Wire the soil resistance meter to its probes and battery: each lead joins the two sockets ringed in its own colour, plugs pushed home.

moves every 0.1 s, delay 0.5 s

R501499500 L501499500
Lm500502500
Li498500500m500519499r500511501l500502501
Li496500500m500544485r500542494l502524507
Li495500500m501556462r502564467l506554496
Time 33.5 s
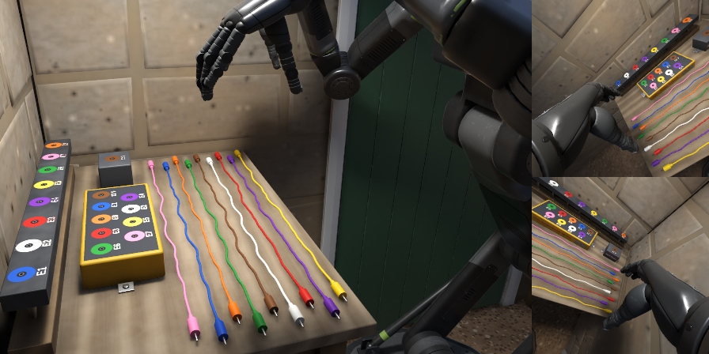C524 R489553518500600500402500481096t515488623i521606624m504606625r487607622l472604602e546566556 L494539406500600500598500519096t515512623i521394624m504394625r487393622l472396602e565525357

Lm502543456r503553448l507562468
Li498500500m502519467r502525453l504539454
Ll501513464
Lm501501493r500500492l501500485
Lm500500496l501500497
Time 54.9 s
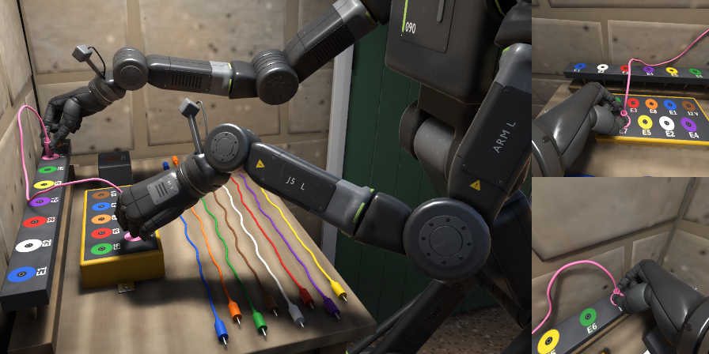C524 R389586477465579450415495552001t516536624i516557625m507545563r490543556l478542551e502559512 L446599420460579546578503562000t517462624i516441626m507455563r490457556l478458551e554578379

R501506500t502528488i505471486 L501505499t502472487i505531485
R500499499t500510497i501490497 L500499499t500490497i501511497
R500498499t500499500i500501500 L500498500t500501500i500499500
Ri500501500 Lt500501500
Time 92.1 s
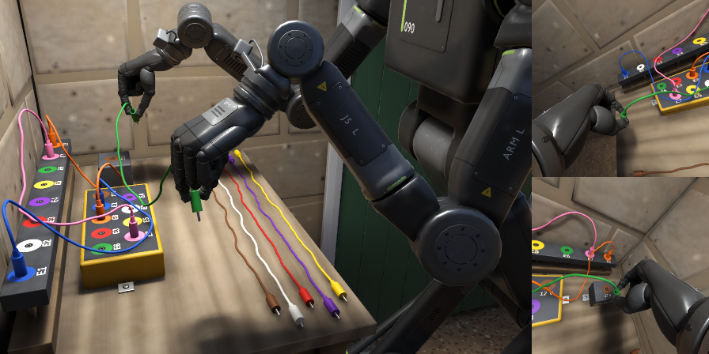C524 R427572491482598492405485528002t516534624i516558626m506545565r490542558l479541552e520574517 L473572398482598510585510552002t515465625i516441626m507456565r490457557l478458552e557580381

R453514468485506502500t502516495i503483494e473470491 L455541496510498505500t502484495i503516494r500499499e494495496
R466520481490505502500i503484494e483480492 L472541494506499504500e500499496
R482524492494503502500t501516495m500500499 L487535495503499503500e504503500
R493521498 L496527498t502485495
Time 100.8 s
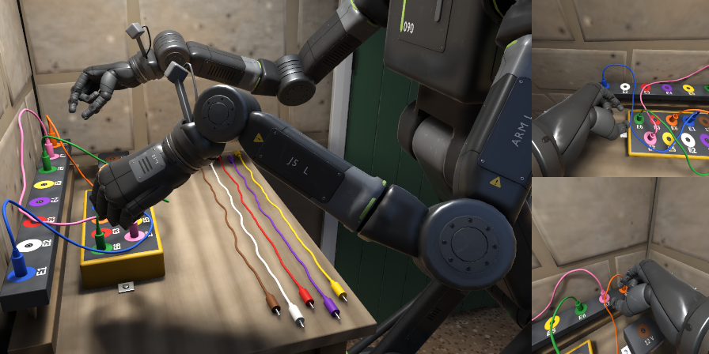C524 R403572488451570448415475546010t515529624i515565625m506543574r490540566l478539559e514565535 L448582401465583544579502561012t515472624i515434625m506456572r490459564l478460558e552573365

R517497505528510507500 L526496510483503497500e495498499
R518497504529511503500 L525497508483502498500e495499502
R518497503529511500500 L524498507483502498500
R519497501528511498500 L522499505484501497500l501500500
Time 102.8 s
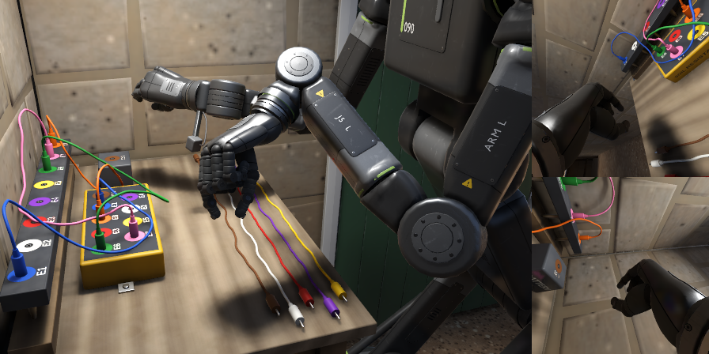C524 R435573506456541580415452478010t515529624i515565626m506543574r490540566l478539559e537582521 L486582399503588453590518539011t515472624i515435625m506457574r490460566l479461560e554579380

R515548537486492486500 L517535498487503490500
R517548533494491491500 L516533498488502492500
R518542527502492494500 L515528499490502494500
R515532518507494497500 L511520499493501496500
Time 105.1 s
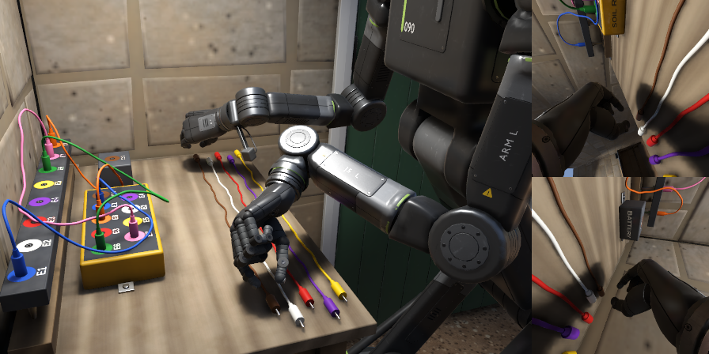C524 R454607531475560576405500468010t515529624i515565626m506543574r490540566l478539559e558582539 L500608395525560424595500531011t515472624i515435625m506457574r490460566l479461560e568585386

R498506499 L499507499
R499503499
L499501499
R500500499
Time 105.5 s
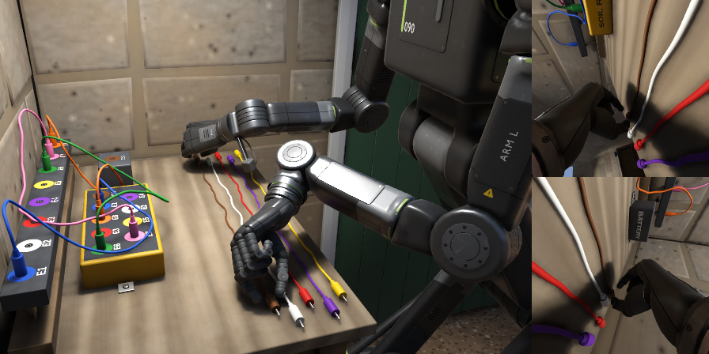C524 R454613532475560576405500468010t515529624i515565626m506543574r490540566l478539559e559582538 L500614395526560424594500533011t515472624i515435625m506457574r490460566l479461560e569585388

Rt500499501 Lt501500501
hold
Li500499500
Rt501505500i501495500 Lt501495500i500504500
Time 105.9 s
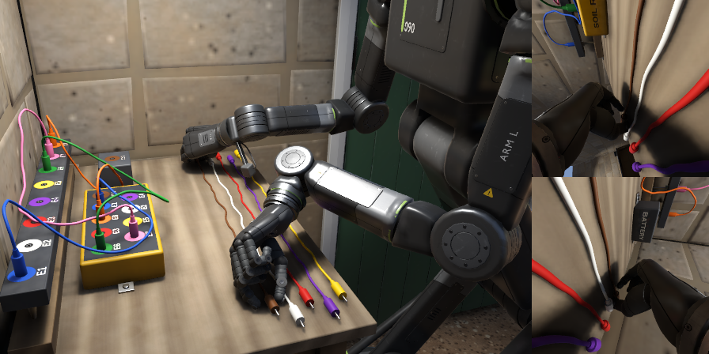C524 R454616531475560576405500468010t515529624i515565626m506543574r490540566l478539559e559583537 L500616395526560424594500533011t515472624i515435625m506457574r490460566l479461560e569585388

Rt501507500 Lt501494500
Ri500494500 Lt501493499
Rt500506500i500494500 Lt501494500i501506500
Rt500501499i500497499 Lt501494500i501506500
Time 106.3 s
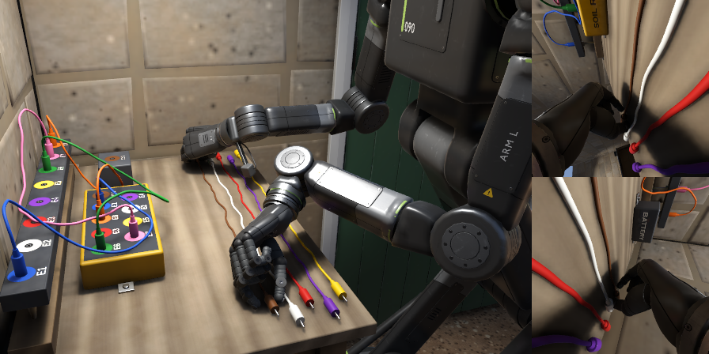C524 R454616531475560576405500468010t514529625i515565626m506543574r490540566l478539559e559583537 L499616395526560424594500533011t514472625i515435625m506457574r490460566l479461560e569585388

Rt501508497i501493497r500500499 Li501507500
Rt501514495i502487495m501500497r500500497l501500498 Lt501498499i501505499
Rt502519493i503484494 Lt501492497i502511496m500500499r500500499l500500499
Rr500500497l501500497 Lt502486495i503517494m500500497r500500497l500500497
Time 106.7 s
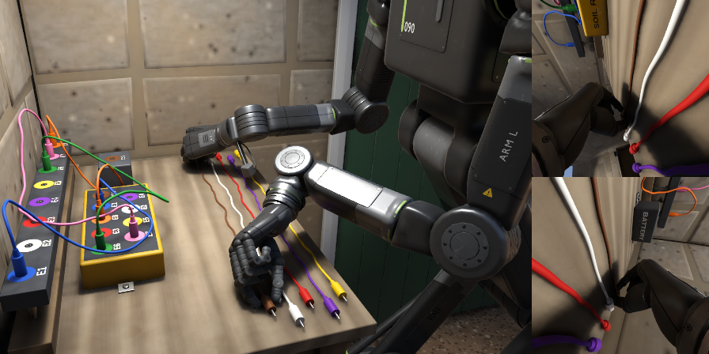C524 R454616531475560576405500468003t515534625i516561626m506543574r490540566l478539559e559583537 L499616395526560424594500533005t514467624i515437626m506457574r490460566l479461560e569585388

Rm500500497r500500497 Lt502482493i503520492l501500497
Rt502517494m500500497l501500498 Li503519493m500500497r500500497
Ri502484494m500500497r500500497l500500498 Lm500500497r500500497l501499498
Rm500500497l500500498 Lm500500497l501500498
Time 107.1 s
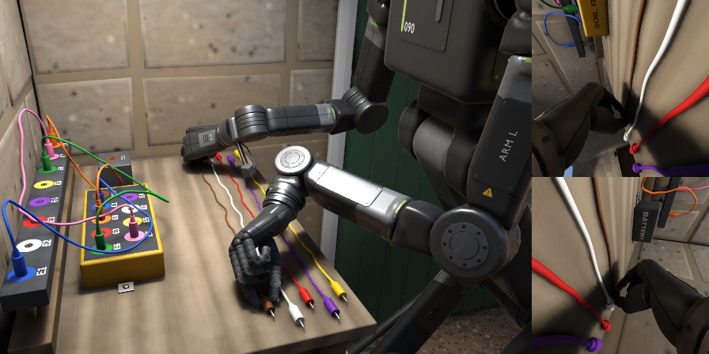C524 R454616531475560576405500468001t515535624i516559625m506543573r490540564l479539558e559583537 L499616395526560424594501533002t515465625i515439627m506457574r490460566l479461560e569585388

Lm500500497r500500497l500500498
Rm500500497r500501497l500501498 Lm500500497r500500497l500500498
R500496498499500500500 L500498499502500501500
R499478495492503501500t502516495m500500497l500501498e496499502 L498477502508497506500t502484494i503518493m500500497r500499497l500499498
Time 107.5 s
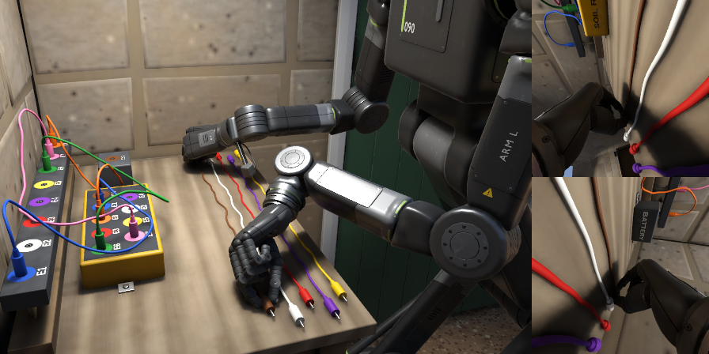C524 R454616531475560576405500468000t515536624i516559625m507543569r490540561l479540556e559583537 L499616395526560424594501533000t515463624i515440626m506456571r490460563l479461557e569585388

R498458492484507502500t502515495i503485495m500501498r500501499l500501498e492499500 L494454506515494511500
R496447490479509503500i502486495 L490441511520494515500t501490497i502513496m500500497l500499498
R496450489477510502500m500501499r499501499l500501499 L488444516522496516500t501491498i502510497m500499498r500499499
R493455488477510502500r499501499 L488452521521501517500t501489497i502512496m500499498l500499499e492500509
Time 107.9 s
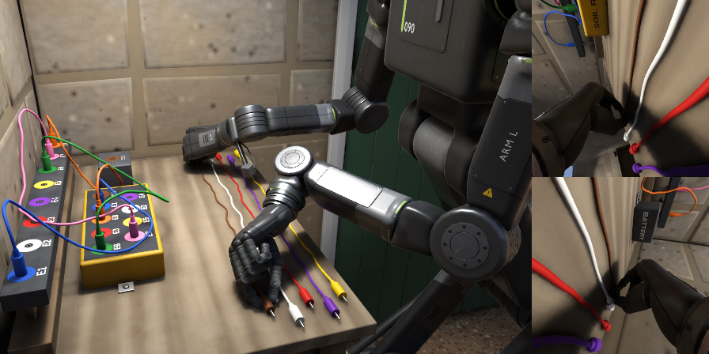C524 R454616531475560576405500468001t515536624i516559625m507544566r490540558l479540553e559583537 L499616395526560424594501533000t515463624i515440626m506456567r490460559l479460554e569585388

R490458487477510503500t502514495 L486458524521505517500t501487496i502513496r500498499e494500507
R488463487478510503500 L484465524519508518500t502485495i502514495
R487465487478510503500 L481468523519508519500t502484494i503516494
R487468487478510502500 L476472523518507520500r499499499
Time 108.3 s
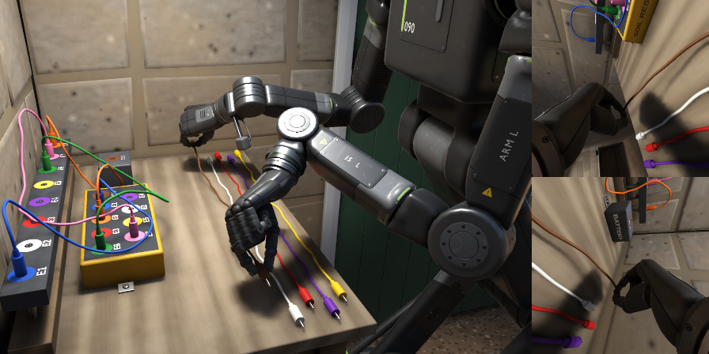C524 R453602528479574564403492477001t515536624i516559625m507544563r490541557l478541551e557582537 L497601399520577439592507539001t515464624i516440626m506456564r490460557l478459552e568585389

R486471487477510502500 L471473525519504521500t502485495
R485476489477510502500e474494490 L465475531519499520500e488498518
R485479490477510503500e477493496 L460476537521495517500e472492515
R485481492478510503500e480493498 L457479544522491514500e455484511
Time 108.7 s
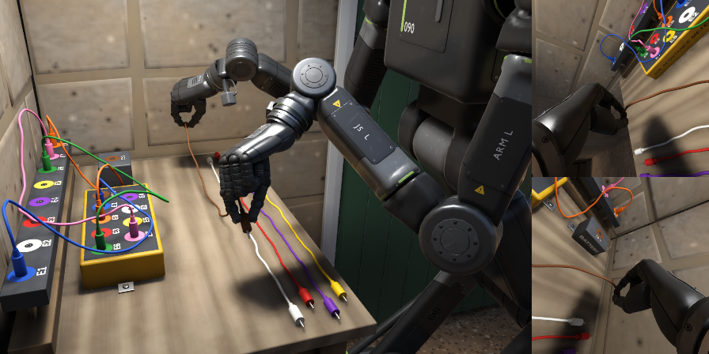C524 R450588523483589542401484493001t515535624i516559625m507545563r490542556l478542551e548583530 L490586409497592462591518537001t515464625i516441626m506455563r490458556l478459551e566585392

R485482493478510503500e482493498 L455481547523488510500e445477508
R483485492477510503500e484493495 L456486547523485506500e443471512
R482486492477510503500e485493497 L456489547523484503500e444465517
R480489490477509503500e486494496 L455495545523483501500e448462519
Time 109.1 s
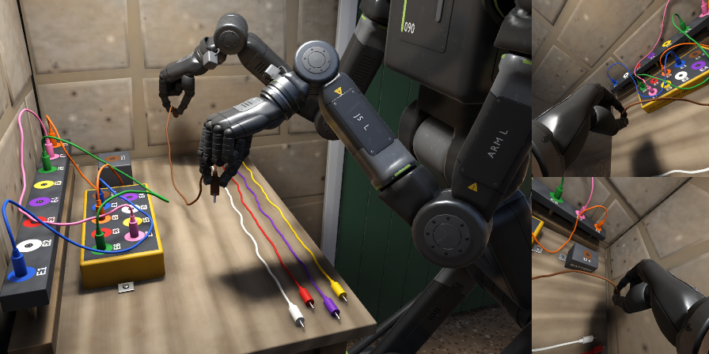C524 R445578517484597516402482511001t515535624i516559625m507545563r490542556l478542551e538582522 L478576420472595485586532540001t515464624i517441626m506455563r490457556l478458551e564585396

R477493488478509503500e487494500 L452500542522484500500e452459518
R469502484478509503500e488494498 L446509534520486501500t503485495i501515495e457458513
R463512480479509503500e488493500 L443518525517488502500e462458508
R459524477481508502500e490495495 L442528516514492504500e468460504
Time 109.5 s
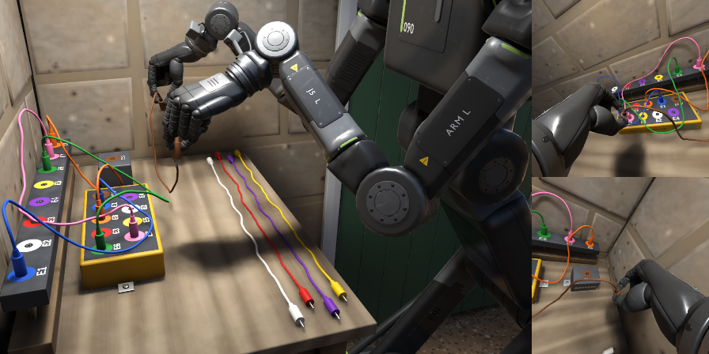C524 R438572514481597489406485529001t515535624i516559625m507545563r490542556l478542551e531580521 L460570439462592507574526562001t515464624i517441626m506455563r490457556l478458551e545577401

R460532478484507502500e491495498 L445535509512494506500e473463505
R470536484489505502500e496498498 L459538502508497506500e483473505
R482535491494503502500 L475538498506498505500e491484505
R492529496497502501500 L489532497e495491503
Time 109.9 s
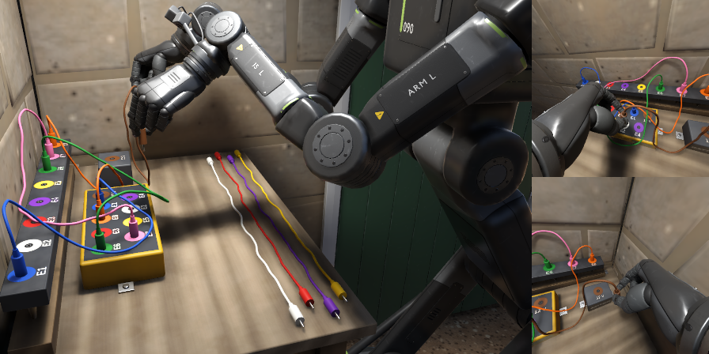C524 R428571508475590464410492543001t515535624i516559625m507545563r490542556l478542551e526577520 L441572455458588522560508580001t515464624i516441626m506455563r490457556l478458551e527562407

R498522498499501501500 L496525498e498494503
R500512499 L499513498
Lt501484495i503516494
hold
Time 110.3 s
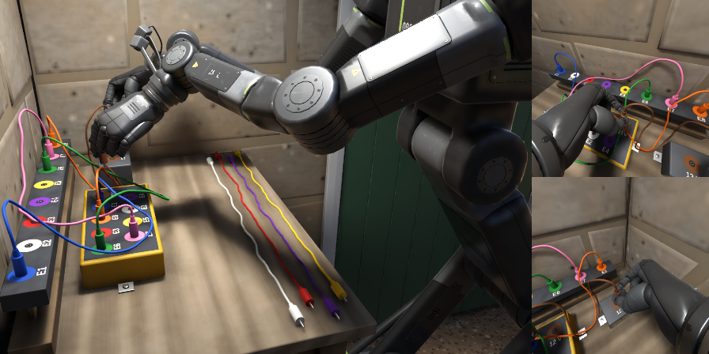C524 R414583501470581450414500551001t515535624i516559625m507545563r490542556l478542551e522575519 L422584458450582530553501585001t515464624i516441626m506455563r490457556l478458551e516548410

hold
L502499499
hold
R502498499
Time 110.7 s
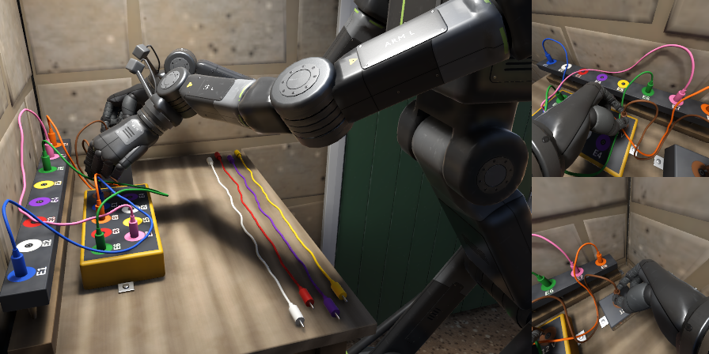C524 R412590500469580448415500552001t515535624i516559625m507545563r490542556l478542551e524576518 L419593458449580532553500585001t515464624i516441626m506455563r490457556l478458551e515546411

R503498500
hold
R502498500
hold
hold
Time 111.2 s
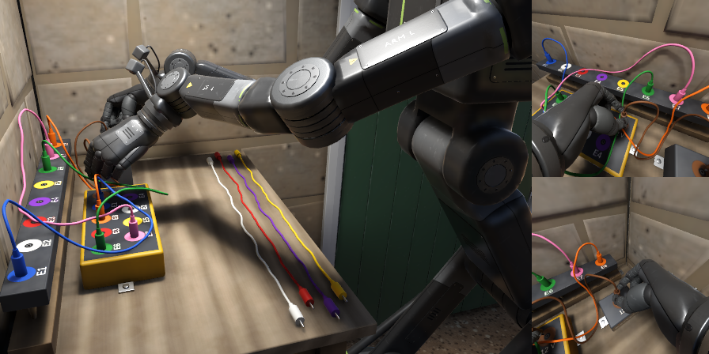C524 R412591500469580449415500552001t515535624i516559625m507545563r490542556l478542551e524576518 L419593458449580532553500585001t515464625i516441626m506455563r490457556l478458551e515546411

R501500499 L502501499
R501502500500500501500 L503503500e499498500
R502504501 L503504500e498497500
R502503501500500501500 L502504499e498496500
R502503501500500501500 L502503499e498497501
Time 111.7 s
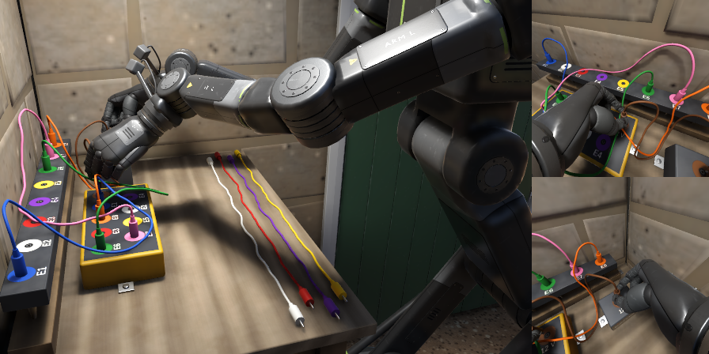C524 R413590500469580449415500552001t515535624i516559625m507545563r490542556l478542551e524577518 L419593458449580532553500585001t515464625i516441626m506455563r490457556l478458551e515546411

R501503500 L502503499e499496501
R501504499 L502503499e498496502
R501503499 L501504499e499497502
R501504499 L501504500e499499503
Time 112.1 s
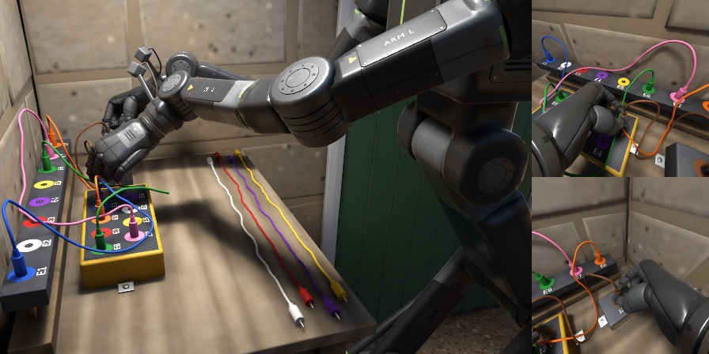C524 R413592500468580449415500552001t515535624i516559625m507545563r490542556l478542551e525577518 L420595458449580532553500585001t514464625i516441626m506455563r490457556l478458551e515545411

R501503499 L501504500e500500503
R501502499
hold
hold
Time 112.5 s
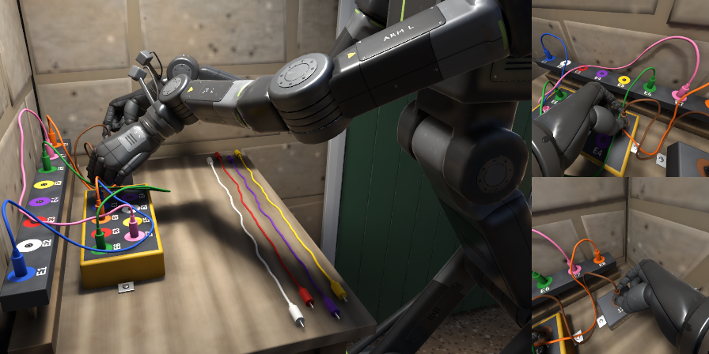C524 R413593501467579449415499552001t515535624i516559625m507545563r490542556l478542551e525577519 L420596458449580532553500585001t514464625i516441626m506455563r490457556l478458551e514544410

hold
R502502499t502523491i504477490m500500501r500501501l501500501 L501502498502500499500t503475490i504525489m500500501r500500501
R502504499t504534483i507466481 L501504498503500498500t505463481i507536480
R502506499501500500500t505536481i507465479r500501500 L501506498503500498500t505462479i507537478e499497500
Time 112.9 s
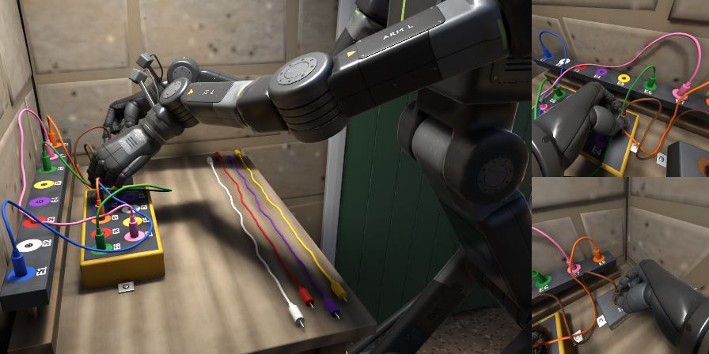C524 R413594501467579449415499552001t515536624i516559625m507545563r490542556l478542551e526578519 L420597458449580532553500585001t515464625i516441626m506455563r490457556l478458551e514544411

R501506500t505536481i505464479m500500499 L501507499t506462479i508537478e499496502
R501507500l500500499 L502508499m500500499r500500499e500498503
R501509500i507465479 L502510499t506463480e501502504
R501510500r500500499 L502511499
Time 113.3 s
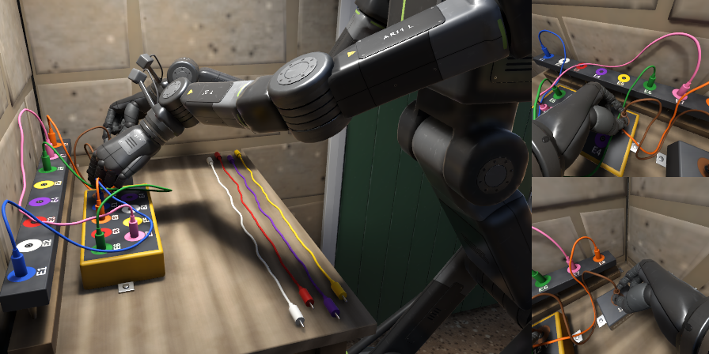C524 R413595501467579449415499552001t515536624i518558625m507545563r490543557l478542551e526578519 L420598458449580533553499585001t515464625i516441626m506455563r490457556l478458551e514544411

R501512499 L502512499
R501512499e503501503 L502512499
R502512499e503501506 L502513499
R502512499e502501506 L502513499
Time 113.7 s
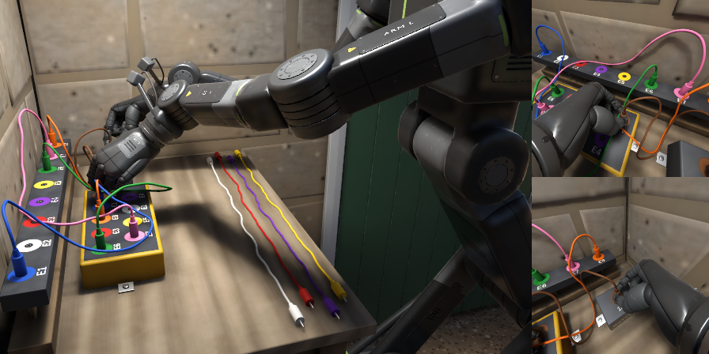C524 R413596501467579449415498552000t515537624i517558625m507545563r490543556l478542551e526578518 L420599458450579534553497585000t515462624i516441626m506455563r490457556l478458551e514543411

hold
R501512499
hold
hold
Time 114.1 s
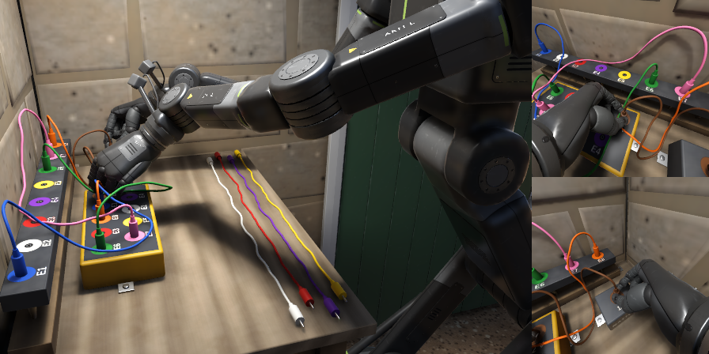C524 R413597501466579449415497552000t516536624i516558625m507545563r490543556l478542551e527578519 L420600458449579534553498585000t515462624i516441626m506456562r490457556l478458551e514543412

R501504499t501519493i503481492 L501506499t504466483i507535481m500500501r500500501
R501498499t499500500i500499500 L501499499t502482492i504520491m500501504r500500503l501502502
R500497499t500499500i500501500 L501498499t500502499i500501498m500501510r500502508l501502505
Rt500499500i500501500 Lt500509500i499494499m500501507r500501506l501502508
Rt501499499i500502499 L501498499t500510500i495494499m500500506
R502493500t500499500i500502500 L502495497t500509501i497495500m500500506r500500502
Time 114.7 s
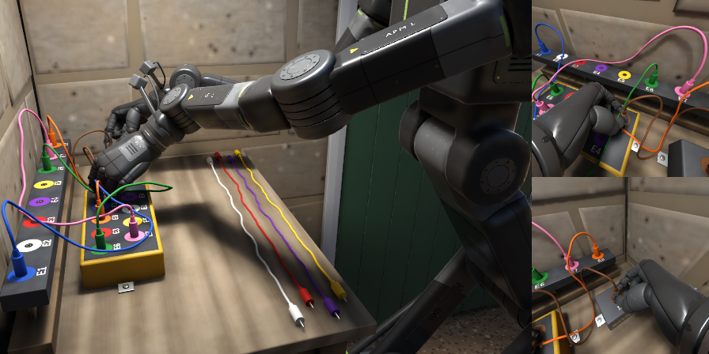C524 R413597501465579449415497552000t517537624i516558625m507545563r490543556l478542551e527578520 L420600458449579534553498585000t515462624i516441626m506456562r490457556l478458551e514543412

R505472507t499494500i499506500m500499504r500499504l500499503 L508476493t500503500i497497500m500499505r500500502
R512451516 L515455488m500499506e492490462
R527449524505498501500t499496500i500503500m499499508r500498507l501498506 L529450479499500500500t500499500m499497505r500500502e494490447
R541463524511495502500t499499500l500499503 L542459471497501498500i500502500r500501501e499494442
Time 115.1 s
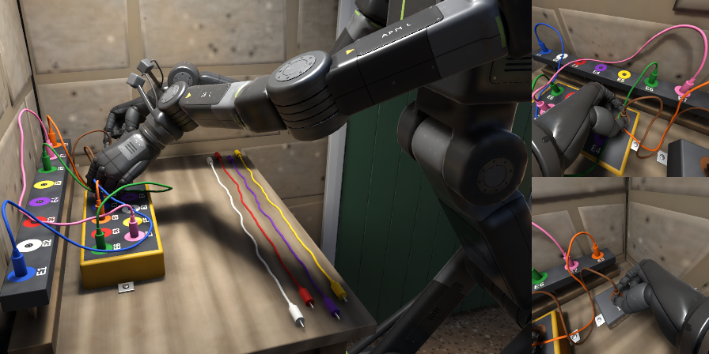C524 R413597501467580449415499552003t517534624i516560625m507545563r490543556l478542551e526578520 L420600458450580534553497585002t515465623i517438625m507458569r490459562l479461556e514543411

R541482516518491505500i500499500r500500503l500500503 L551476465492504494500m500499500r500501501e504497444
R532490505523489509500m500500502r500500502l500500502 L552484463487506490500m500500498e505494451
R524496496526489512500m500500502r500500502 L549490463483508487500e503489461
R520498493526491514500m500500502 L544493465481509485500m500501498e501486470
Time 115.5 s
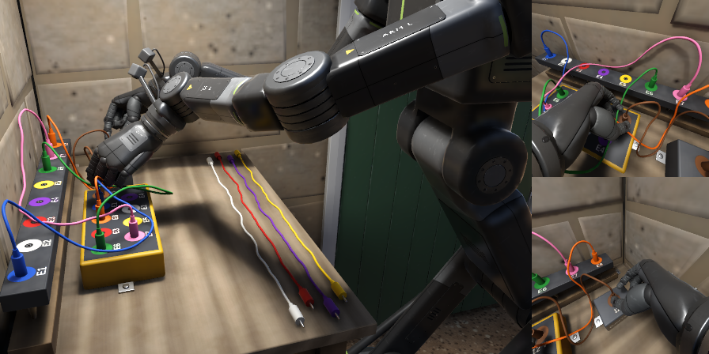C524 R414589504467580449415498553010t516529624i515565625m507544566r490542559l478541553e526577523 L422593457450580534553496585012t515472624i515433625m507458574r490459564l479461559e512542404

R520498492525493514500m500500502r500500502l501500501 L540494469480509484500
R520498493524495513500r500499501 L536495473480509484500
R515498495516497509500 L524497482486506489500
Rm500501501l500499501 L512498491
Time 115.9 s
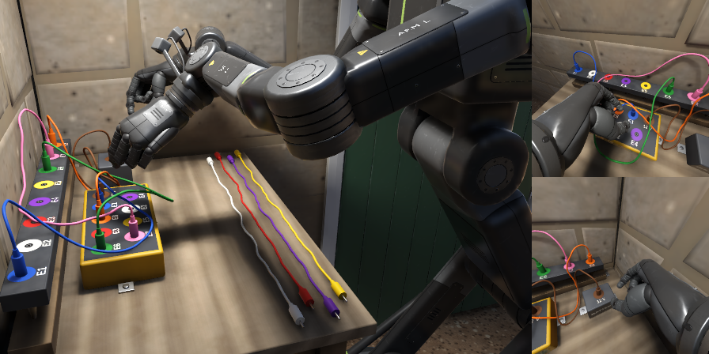C524 R427579511466586463411483543011t515528624i515566625m506543571r490541563l478540557e535578533 L439582445456585529556501583012t515472624i515434625m506456576r490460566l479461559e513540384

hold
R500500499500500500500
L500499499
hold
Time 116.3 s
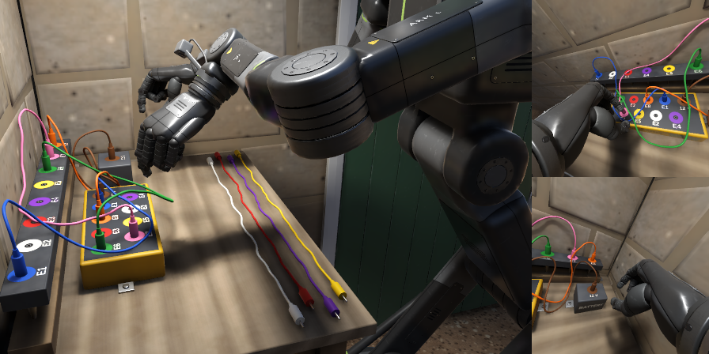C524 R434579510453587488413456524011t515528624i515565625m506543573r490541566l479540558e545581537 L455580433476597510566508575011t515472624i515435625m506457575r490460566l479461559e513535374

hold
hold
L502498499
hold
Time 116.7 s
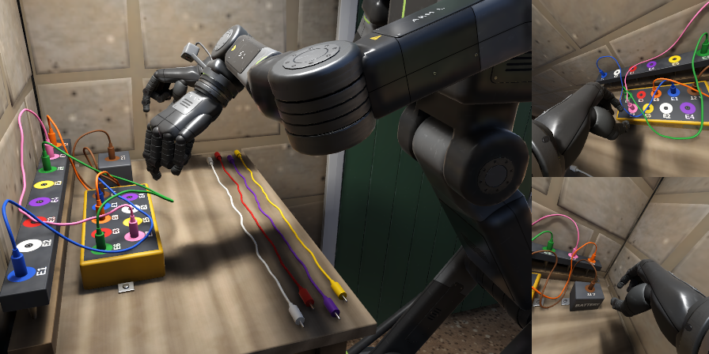C524 R436579509450586493415452520011t515528624i515565625m506544574r490540566l478539559e547581537 L458580431481598505568510573011t515472624i515435625m506457575r490460566l479461559e513534373

hold
hold
hold
Le506517503
Le513534507
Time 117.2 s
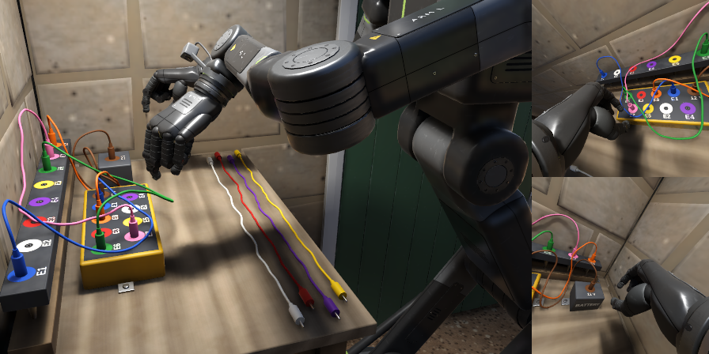C524 R436579509450586493415452520011t515528624i515565625m506544574r490540566l478539559e547581537 L458580431481598505568510573011t515472624i515435625m506457575r490460566l479461559e513534373

L502500500e519546512
Le521546516
Le523544520
Le524542524
L501499499e525539528
R501499499 Le526536531
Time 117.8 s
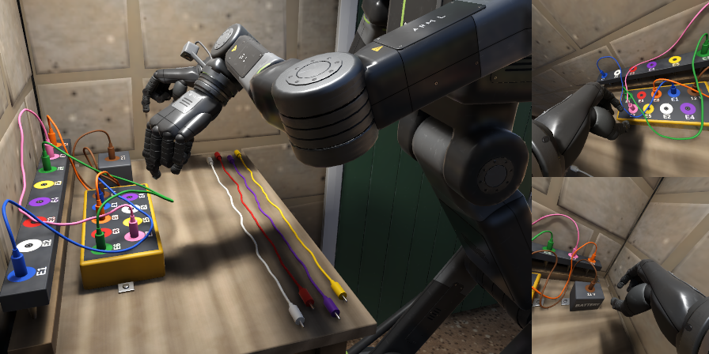C524 R436579509450586493415452520011t515528624i515565625m506544574r490540566l478539559e547581537 L458580431481598505568510573011t515472624i515435625m506457575r490460566l479461559e515540374

Le526532534
Le527528538
Le526524540
L501500499e519515530
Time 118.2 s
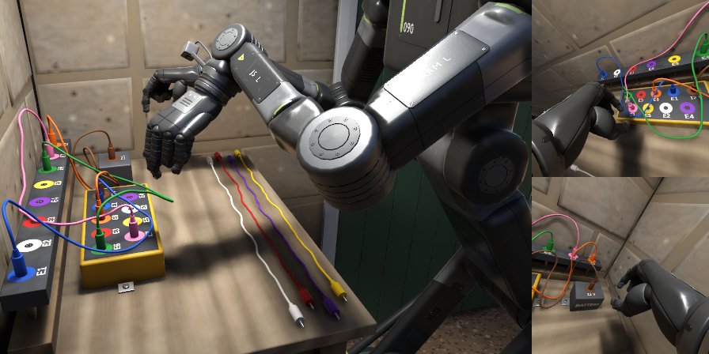C524 R436579509450586493415452520011t515528624i515565625m506544574r490540566l478539559e547581537 L458580431481598505568509573011t515472624i515435625m506457575r490460566l479461559e523556381

Le510508516
hold
hold
hold
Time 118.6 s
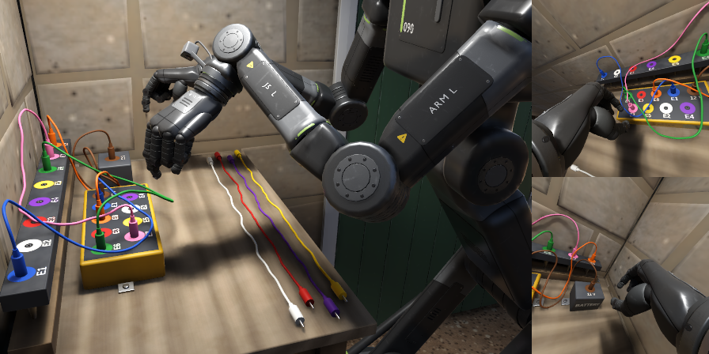C524 R436579509450586493415452520011t515528624i515565625m506544574r490540566l478539559e547581537 L458580431481598505568509573011t515472624i515435625m506457575r490460566l479461559e533568394

R513499495510504502500 L512496479491505498500e496497471
R526500492520508502500 L524494458482509496500e500497450
R537500488526510500500 L535493441477513496500e511500435
R537499489527509497500 L542496441478514498500e527505440
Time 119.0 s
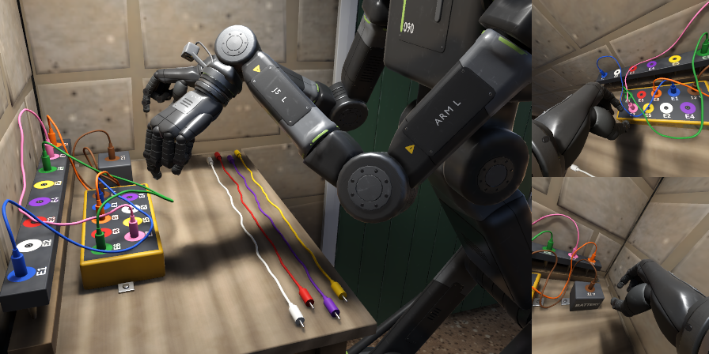C524 R436579509450586493415452520011t515528624i515565625m506544574r490540566l478539559e547581537 L458580431481598505568509573011t515472624i515435625m506457575r490460566l479461559e538573402

R533501497526506491500 L553501452477515497500e542513454
R527503508525502486500 L561506467476515494500e553521474
R519503518523499483500 L562510484477513488500e551523498
R514505525523496482500 L556513494478509484500e543521513
